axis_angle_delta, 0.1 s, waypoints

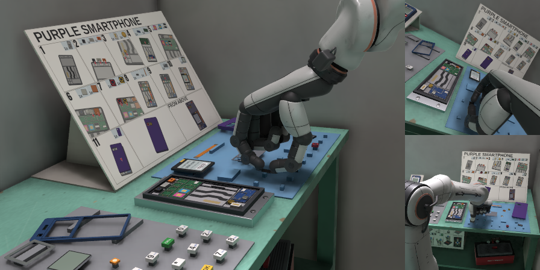R 568 -76 780, 5 13 -99, 99 -13 3, 1, tips 24 49 154, 26 80 156, 9 62 99, -14 58 87, -30 57 79. Base. Camera 281 654 1098, 47 -83 -30, -88 -47 -5

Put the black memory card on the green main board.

position: 0.0 0.0 0.2; rotation: 0.28 0.78 0.55 0.1; gripper: 0.0; thumb: 0.0 0.1 -0.1; index: 0.0 -0.1 -0.1; middle: 0.0 0.0 0.1; ring: 0.0 0.0 0.1; little: 0.0 0.0 0.0
base: 0.0 0.0 0.0
